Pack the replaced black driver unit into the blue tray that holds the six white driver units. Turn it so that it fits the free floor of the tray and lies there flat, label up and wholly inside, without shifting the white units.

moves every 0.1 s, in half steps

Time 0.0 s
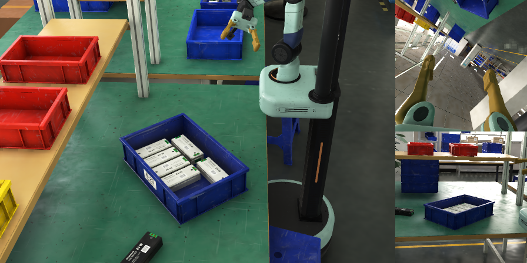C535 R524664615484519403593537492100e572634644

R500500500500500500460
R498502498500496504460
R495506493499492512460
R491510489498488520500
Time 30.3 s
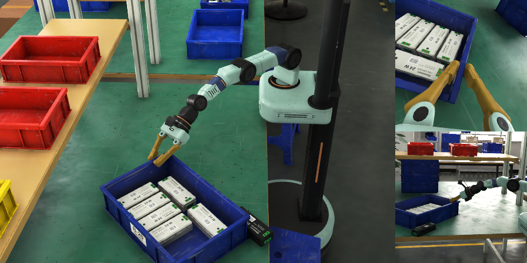C535 R453729544440553441430501572011e526688612

R504502500502524498500
R506502503500526502500
R508502503498526502500
R509502505496526502500
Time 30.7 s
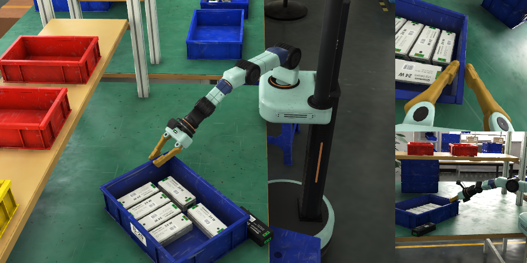C535 R453729544429551452444499583010e530688608

R513502508496530502500
R513500510494532501500
R511500509494528499500
R504500515494522497500
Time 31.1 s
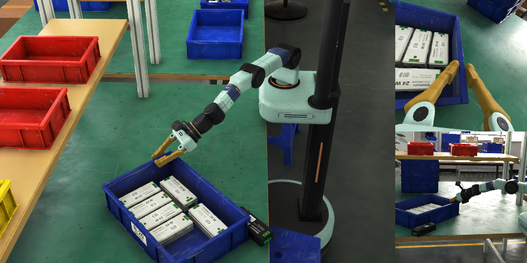C535 R454728545420548464458498591012e533689605

R496500522
R484500534499510494500
R470500549
R458500566499506492500
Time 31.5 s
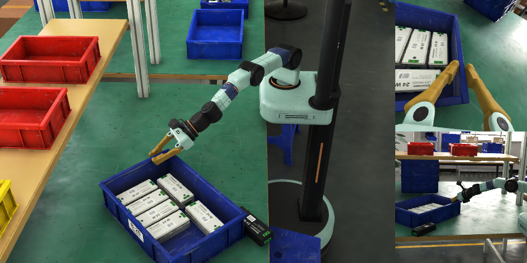C535 R451728549420549465459498591012e532687606

R455502575499508490500
R457502580501510488500
R461502576501510488500
R466502571501508490500
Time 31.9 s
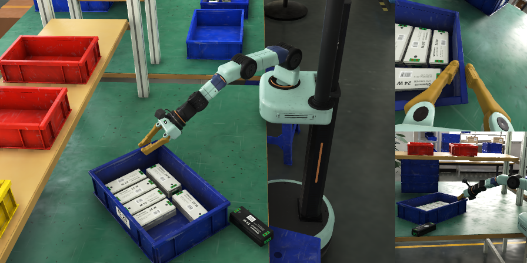C535 R442728562423554466460500591012e527684613

R473502559501506492500
R481502542503506492500
R492502521
hold
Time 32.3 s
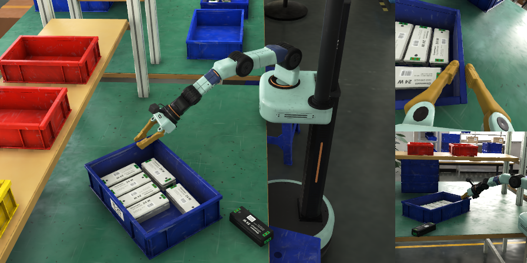C535 R439728568424556467460499591012e524684616

R499502510
hold
hold
R501504510501496494500
R501504510501482490500
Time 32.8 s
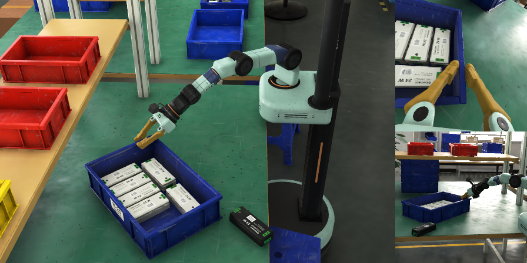C535 R439728568426557464456499590011e524683617

R501504512501474492500
R500504516500474496500
R499504526500476498500
R502504538500478498500
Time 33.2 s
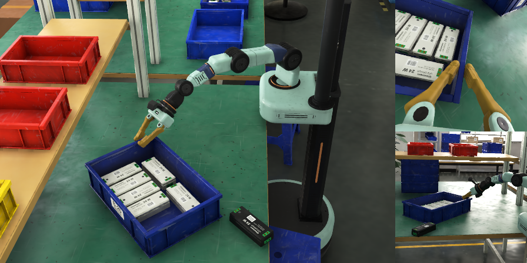C535 R439728569436559451440501580010e521683621

R504504557500484500500
R507502575
R512504592
R514504602
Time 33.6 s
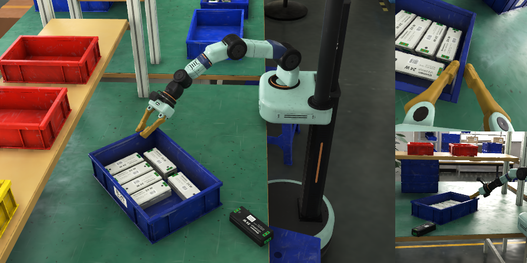C535 R440728583438558447436502577010e520674629

R516504608
R516504608
R516504607
R516504607
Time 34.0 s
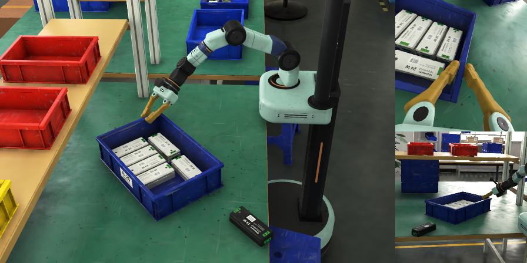C535 R442728605438558447436501577010e521667640

R516504605
R514504602
R511504594
R510504586
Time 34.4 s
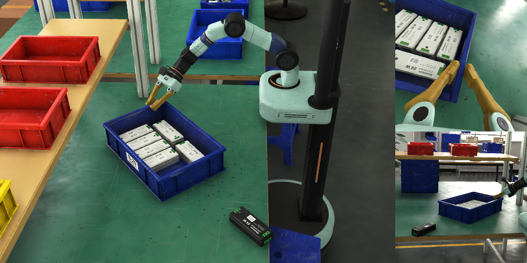C535 R445728623438558447436501577010e522664650

R508504571
R506504557
R503504541
R503504529
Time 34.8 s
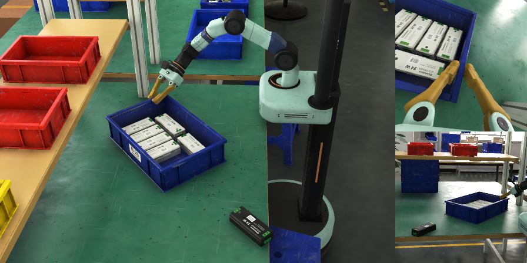C535 R446728633438558447436501577010e523664656

R502504518
hold
hold
R501504510502498500524
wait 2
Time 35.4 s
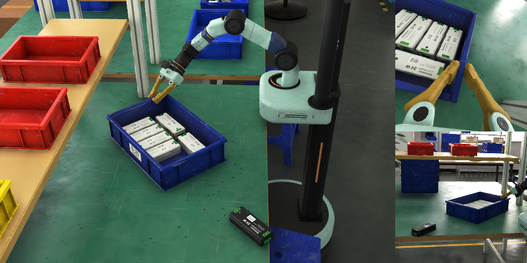C535 R446728633438558447436501577010e523664656

hold
hold
hold
hold
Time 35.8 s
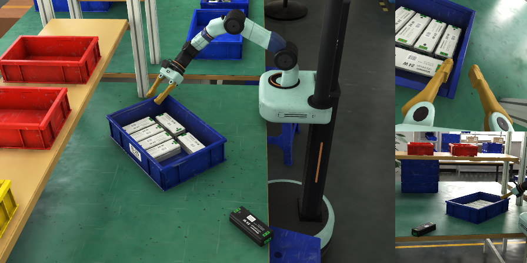C535 R446729635438559448436501577034e523665657

hold
R502488498
R504466500
R507450493498502496500
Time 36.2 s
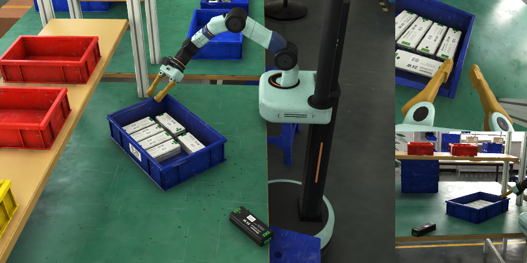C535 R447725635438559448436501577034e524663657

R513448475493508487500
R519460458486512478500
R522476448483514472500
R523488442483516470500
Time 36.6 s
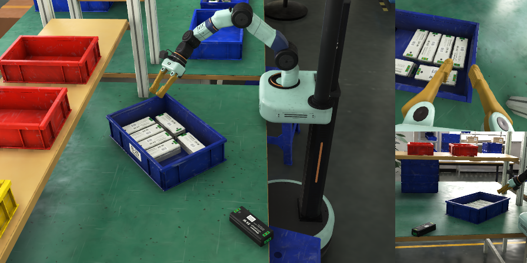C535 R451717626443564448444517581034e529657652

R523492440483516470500
R525494440483516472500
R527494441481516470500
R529494441481516470500
